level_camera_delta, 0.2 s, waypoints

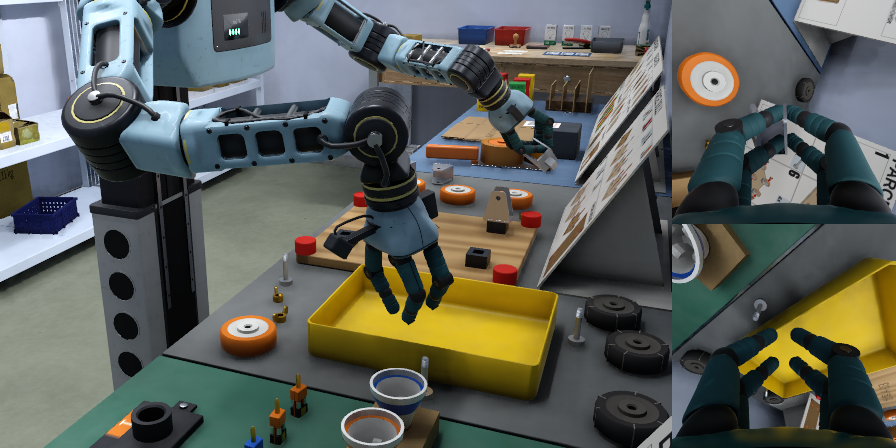R 87 371 766, 20 97 12, -54 1 84, 13, tips 18 -14 131, 19 15 131, -19 14 131, -19 -14 131. L 402 337 1400, 69 70 17, 69 -71 11, 0, tips 18 7 129, 19 -5 128, -19 -4 127, -19 9 130. Base. Camera 1316, 0 34 94, 100 1 0

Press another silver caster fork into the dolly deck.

R500500500500500500500t500499500i500500500m500500500r500499500 L480492408523538495500t500475483i500533474m500529479r500460465 B500500500
